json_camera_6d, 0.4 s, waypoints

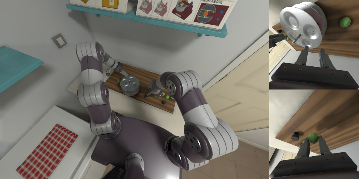R 199 41 781, 33 28 90, -58 -69 43, 32. L -84 -139 791, 57 37 73, -52 -53 67, 40. Base. Head 18 57. Camera 770, 0 -54 -84
{"right": {"position": [0.199, 0.041, 0.781], "rotation": [-0.741, 0.669, 0.066, -0.584, -0.689, 0.429], "gripper": 0.032}, "left": {"position": [-0.084, -0.139, 0.791], "rotation": [-0.641, 0.760, 0.112, -0.516, -0.534, 0.670], "gripper": 0.040}, "base": [0.000, 0.000, 0.000], "head": [0.307, 1.000]}

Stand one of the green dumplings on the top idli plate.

{"right": {"position": [0.070, -0.023, 0.728], "rotation": [-0.542, 0.839, -0.051, -0.806, -0.502, 0.314], "gripper": 0.032}, "left": {"position": [-0.085, -0.139, 0.791], "rotation": [-0.640, 0.760, 0.112, -0.516, -0.534, 0.670], "gripper": 0.040}, "base": [0.000, 0.000, 0.000], "head": [0.307, 1.000]}
